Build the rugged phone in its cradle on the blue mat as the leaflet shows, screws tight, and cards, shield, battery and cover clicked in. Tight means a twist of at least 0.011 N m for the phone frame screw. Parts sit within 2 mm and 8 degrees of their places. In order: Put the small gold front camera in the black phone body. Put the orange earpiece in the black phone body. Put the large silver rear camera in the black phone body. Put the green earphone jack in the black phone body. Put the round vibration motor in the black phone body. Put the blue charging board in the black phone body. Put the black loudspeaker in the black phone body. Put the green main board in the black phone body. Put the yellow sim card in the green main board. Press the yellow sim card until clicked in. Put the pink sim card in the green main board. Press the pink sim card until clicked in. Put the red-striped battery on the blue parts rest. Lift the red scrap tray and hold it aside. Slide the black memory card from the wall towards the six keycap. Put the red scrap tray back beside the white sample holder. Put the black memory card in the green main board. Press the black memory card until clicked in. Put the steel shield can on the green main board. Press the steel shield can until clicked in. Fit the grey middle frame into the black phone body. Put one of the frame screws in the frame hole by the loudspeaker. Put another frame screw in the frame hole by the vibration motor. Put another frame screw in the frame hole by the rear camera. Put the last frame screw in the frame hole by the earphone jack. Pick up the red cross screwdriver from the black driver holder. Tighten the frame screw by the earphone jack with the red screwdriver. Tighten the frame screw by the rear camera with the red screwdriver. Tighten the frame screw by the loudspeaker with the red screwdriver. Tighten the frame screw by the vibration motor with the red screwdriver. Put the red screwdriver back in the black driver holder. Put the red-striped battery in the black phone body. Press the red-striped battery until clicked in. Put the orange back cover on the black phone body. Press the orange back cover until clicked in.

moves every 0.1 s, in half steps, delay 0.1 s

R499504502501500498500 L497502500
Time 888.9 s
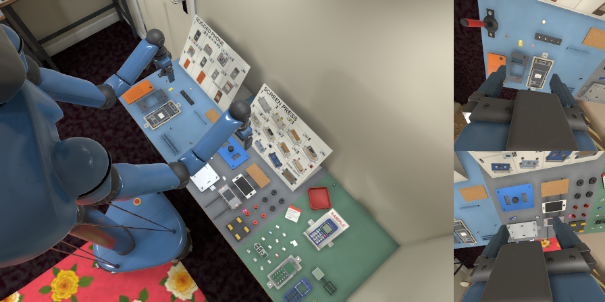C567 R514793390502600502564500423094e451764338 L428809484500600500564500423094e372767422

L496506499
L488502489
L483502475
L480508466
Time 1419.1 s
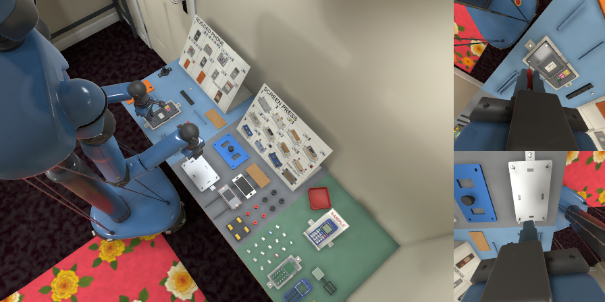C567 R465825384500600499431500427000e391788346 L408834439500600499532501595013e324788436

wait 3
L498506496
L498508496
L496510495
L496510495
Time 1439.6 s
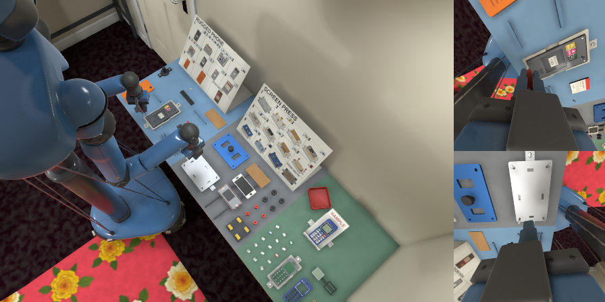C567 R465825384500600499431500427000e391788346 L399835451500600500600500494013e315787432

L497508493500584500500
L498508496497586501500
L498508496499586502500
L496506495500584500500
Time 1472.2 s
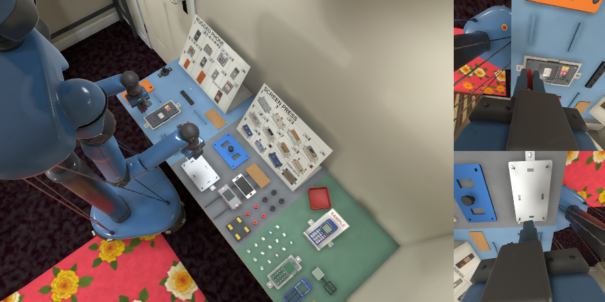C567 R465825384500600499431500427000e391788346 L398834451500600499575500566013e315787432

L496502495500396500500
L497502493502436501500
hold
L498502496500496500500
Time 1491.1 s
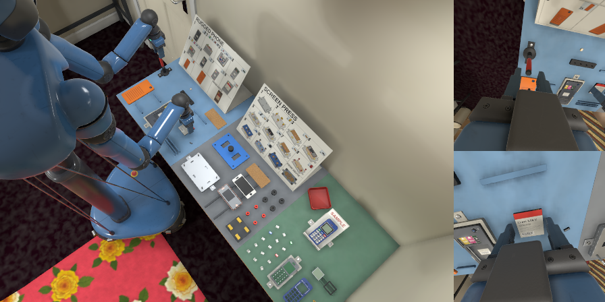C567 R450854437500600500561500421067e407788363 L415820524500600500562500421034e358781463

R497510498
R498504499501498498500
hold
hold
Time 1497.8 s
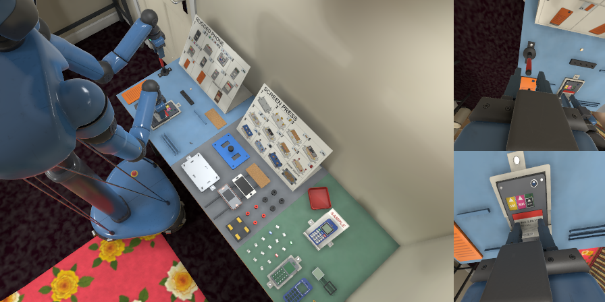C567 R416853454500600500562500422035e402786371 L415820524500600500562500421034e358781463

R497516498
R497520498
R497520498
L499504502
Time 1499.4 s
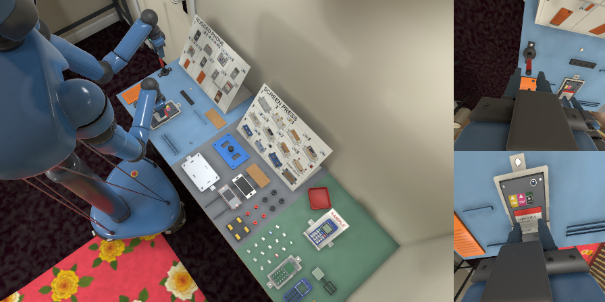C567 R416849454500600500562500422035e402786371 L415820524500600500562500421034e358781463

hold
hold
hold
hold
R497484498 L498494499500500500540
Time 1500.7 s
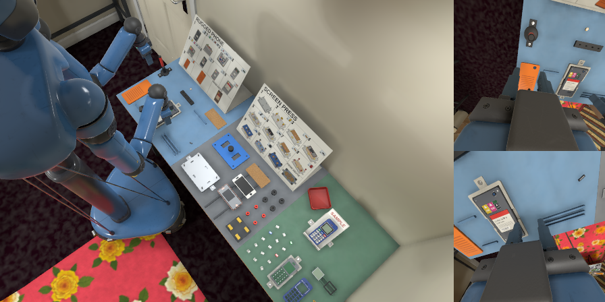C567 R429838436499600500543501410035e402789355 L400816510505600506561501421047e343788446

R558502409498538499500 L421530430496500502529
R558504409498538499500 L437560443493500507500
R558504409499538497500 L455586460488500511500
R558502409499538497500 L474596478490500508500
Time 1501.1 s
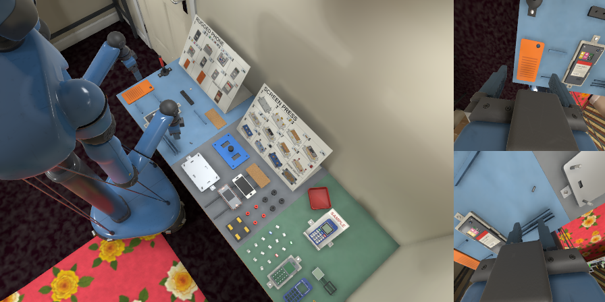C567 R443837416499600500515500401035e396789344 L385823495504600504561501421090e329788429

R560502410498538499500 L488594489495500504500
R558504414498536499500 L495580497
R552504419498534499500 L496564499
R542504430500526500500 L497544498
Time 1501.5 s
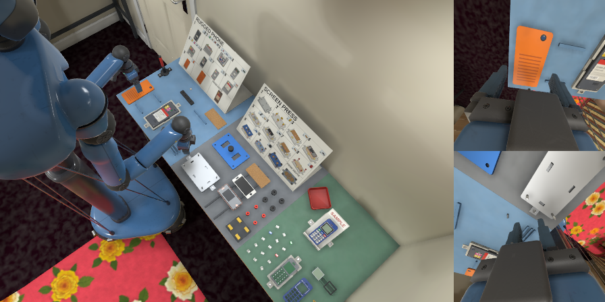C567 R456837397499600500487500401035e390788342 L382843492500600499561499421090e326788426

R535502444500516500500 L497526498
R524502461498508499500 L497512498
R514504476
R505504489
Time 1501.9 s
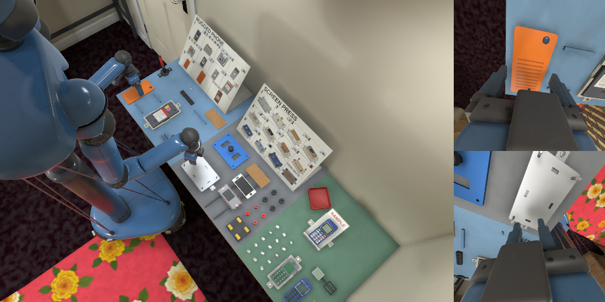C567 R464837385499600500473500404035e389788345 L382849492500600499561499421090e326788426

hold
hold
hold
hold
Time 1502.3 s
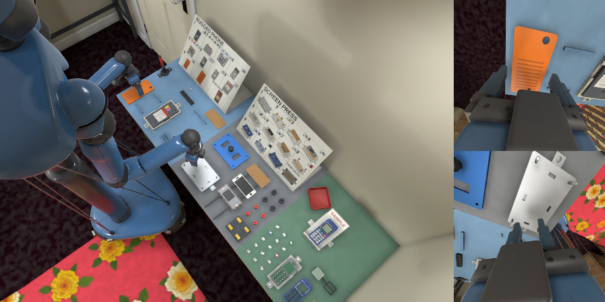C567 R465837384499600500473500404035e389788345 L382849492500600499561499421090e326788426

R498504496
hold
R498504496
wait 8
L497504498
hold
hold
hold
L496508499
L496516499502500501500
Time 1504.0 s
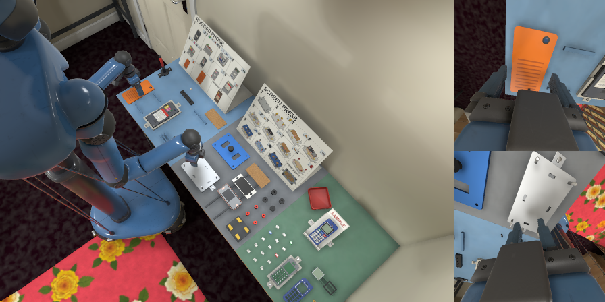C567 R465837384499600500473500404035e389788345 L382849492500600499561499421090e326788426

L497526498
L497532498
L497528498
L497520498
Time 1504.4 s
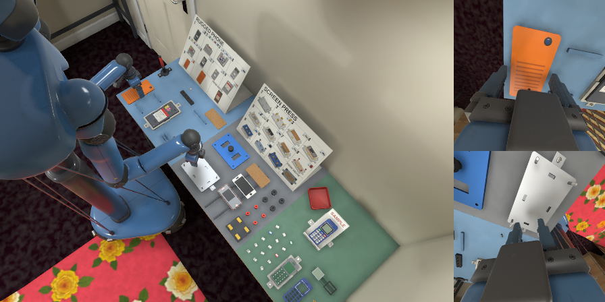C567 R465837384499600500473500404035e389788345 L382854492499600500561500421090e326788426

hold
L498504499
L498502499501500498488
hold
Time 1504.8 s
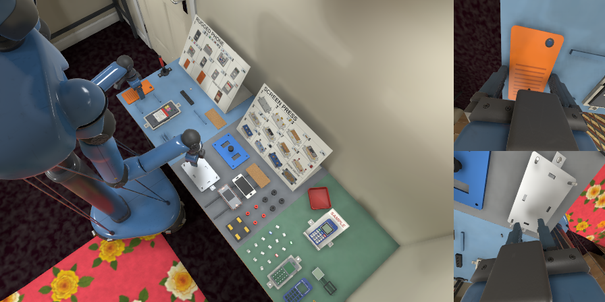C567 R465837384499600500473500404035e389788345 L382856492500600500561500421090e326788426

hold
hold
hold
hold
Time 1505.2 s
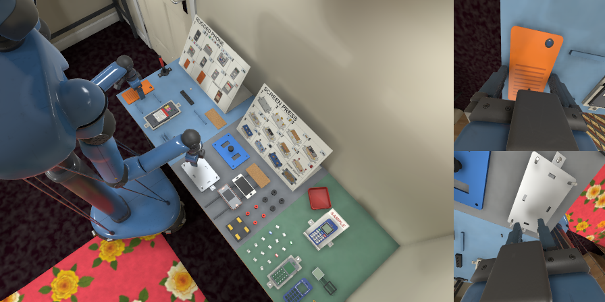C567 R465837384499600500473500404035e389788345 L382856492500600500561500421088e326788426

hold
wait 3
L497488498
L498472496
L510462485
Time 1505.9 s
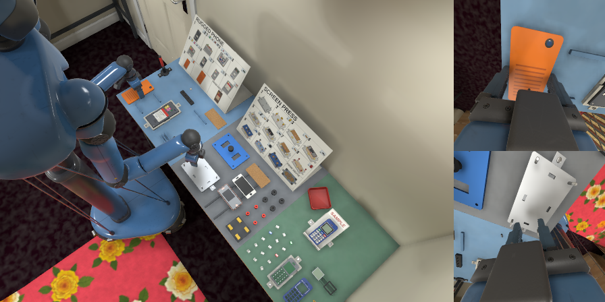C567 R465837384499600500473500404035e389788345 L382855492500600500561500421081e326788426

L526460472
L544470455
L558484442
L563494434
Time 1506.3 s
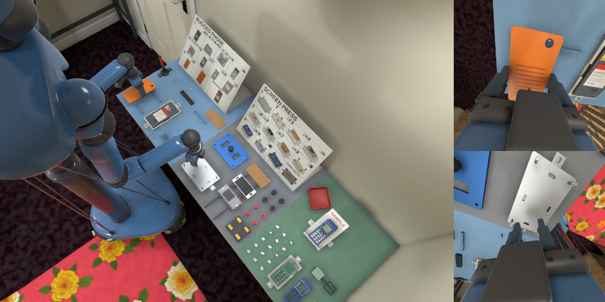C567 R465837384499600500473500404035e389788345 L388846486500600501561501421081e324788427

L566500434
L563506439
L554512445
L542518456
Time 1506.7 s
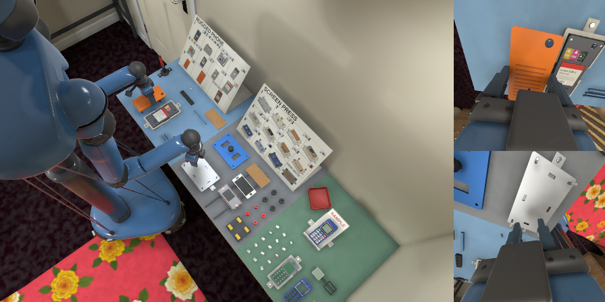C567 R465837384499600500473500404035e389788345 L402846473500600501561501421081e326788432

L528522468
L514522483
L504518493
L498512496
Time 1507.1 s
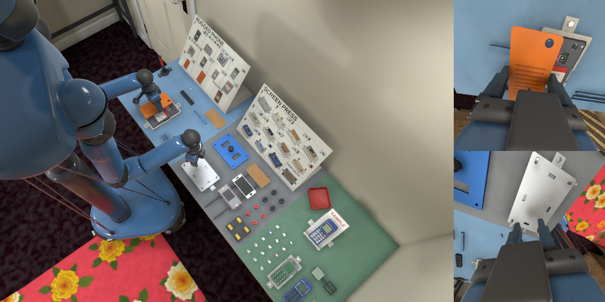C567 R466837384499600500473500404035e389788345 L410850466500600501561501421081e329789434

hold
L497502498
hold
hold
hold
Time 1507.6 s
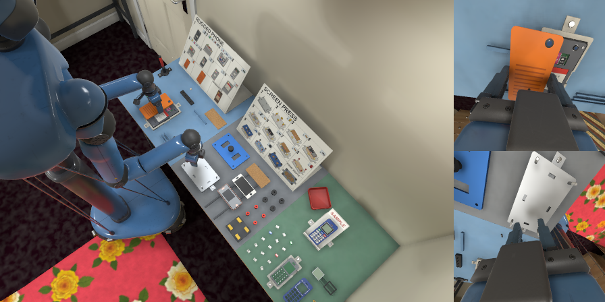C567 R465837384499600500473500404035e389788345 L410851466500600500561500421081e329789434

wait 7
L500502493
L505502489
L511504481499502502500
L515504474
L522504467
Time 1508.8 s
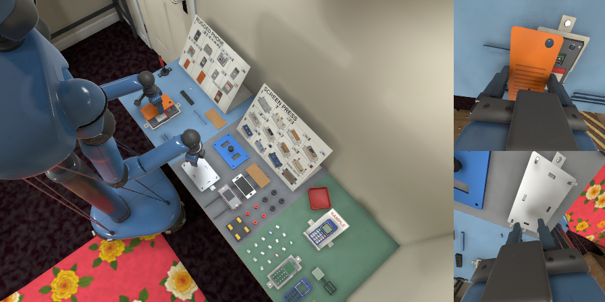C567 R465837384499600500473500404035e389788345 L411851464500600500561500421081e330789435

L525504463
L521506466
L515510474
L507512486
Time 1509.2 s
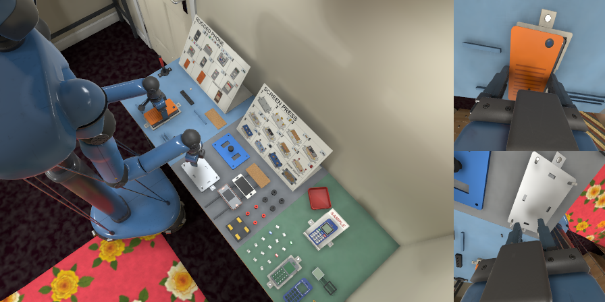C567 R466837384499600500473500404035e389788345 L417852457499600500561500421081e334789436

L499512494
hold
L497506498500500500507
hold
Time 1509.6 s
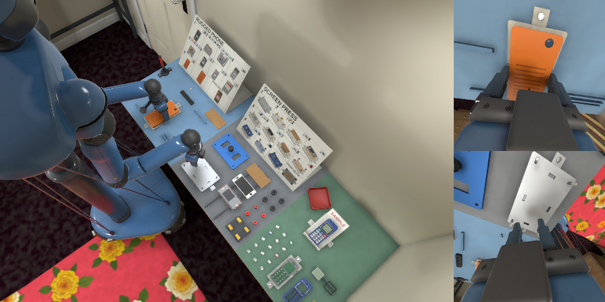C567 R465837384500600500473500404035e389788345 L418853456499600500561500421081e335789436

hold
hold
hold
hold
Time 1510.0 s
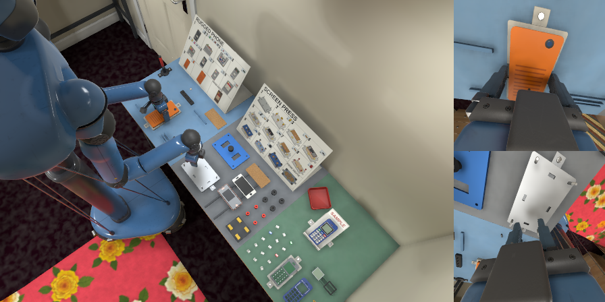C567 R465837384499600500473500404035e389788345 L418854456499600500561500421088e335789436

hold
hold
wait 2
L499500497
hold
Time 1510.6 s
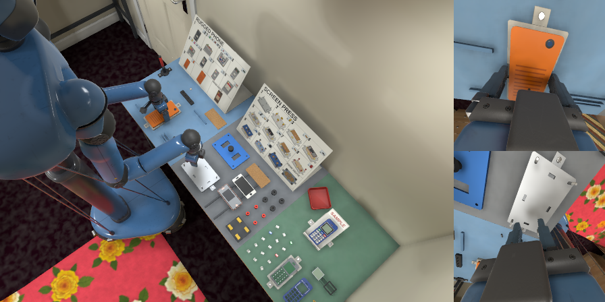C567 R465837384499600500473500404035e389788345 L418854456499600500561500421088e335789436

hold
hold
L498496496
L498492496
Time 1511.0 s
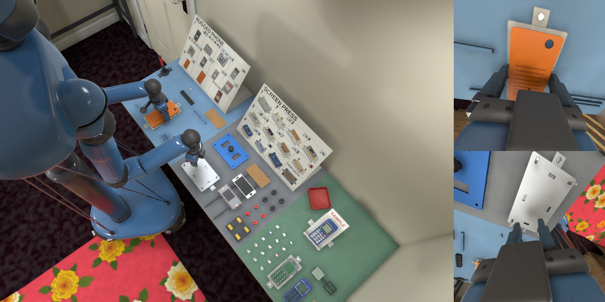C567 R465837384499600500473500404035e389788345 L418853456499600500561500421088e335789436

L498492496
L497492498500500500464
hold
L496502495
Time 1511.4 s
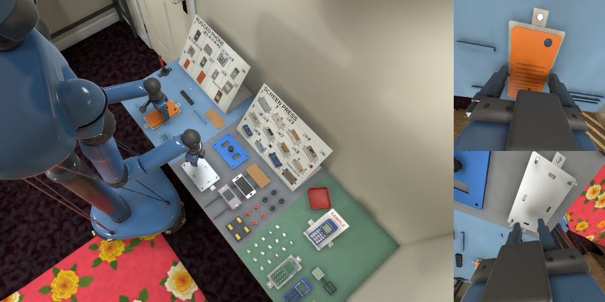C567 R465837384499600500473500404035e389788345 L418851456499600500561500421088e335789436

L496504495
L498506496501500498500
hold
hold
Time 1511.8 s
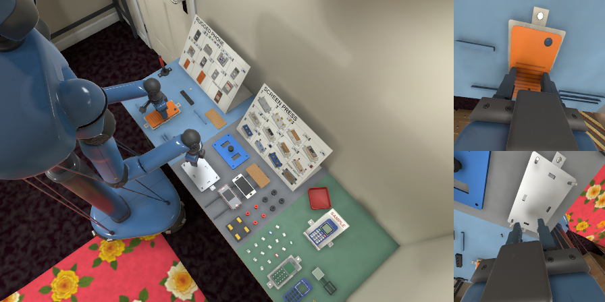C567 R465837384499600500473500404035e389788345 L418852455500600500561500421052e334789436

hold
L497506498
L497512498
L498514496
L498520496
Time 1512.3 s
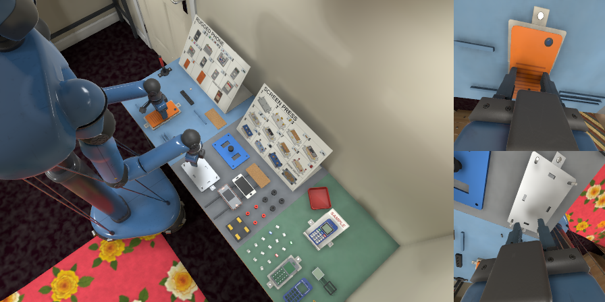C567 R465837384500600500473500404035e389788345 L418852455500600500561500421052e334789436

L498522496
hold
hold
L498496499
L499492497
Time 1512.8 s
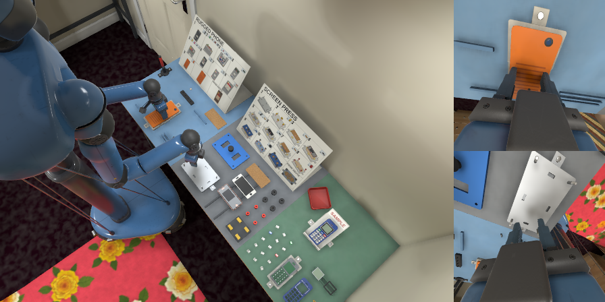C567 R465837383500600500473500404035e389788345 L418852455500600500561500421052e334789436

L499484497
L496476495
L496482495
hold
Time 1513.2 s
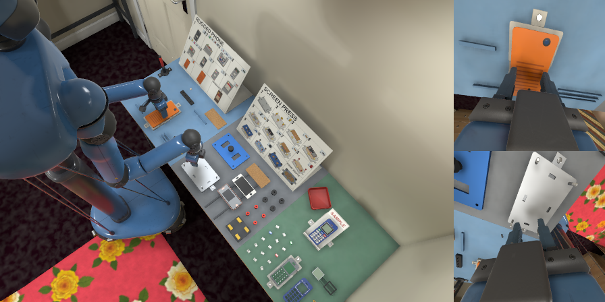C567 R466837384499600500473500404035e389788345 L418849455500600500561500421052e334789436

hold
hold
hold
hold
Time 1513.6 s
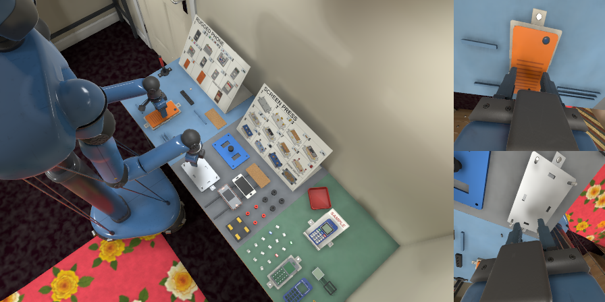C567 R465837384499600500473500404035e389788345 L418848455500600500561500421052e334789436

L497492498500500500518
L494480498
L488466507
L482456519
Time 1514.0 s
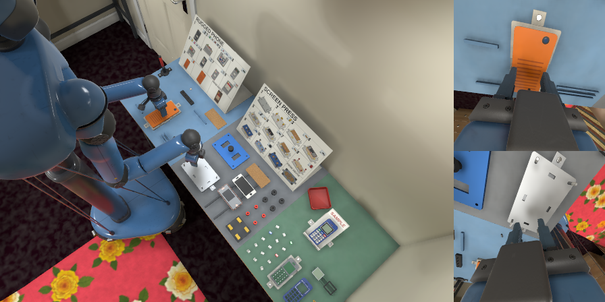C567 R465837384499600500473500404035e389788345 L418845455500600500561500421052e334789436

L466458540
L452468557
L449482558
L458490549
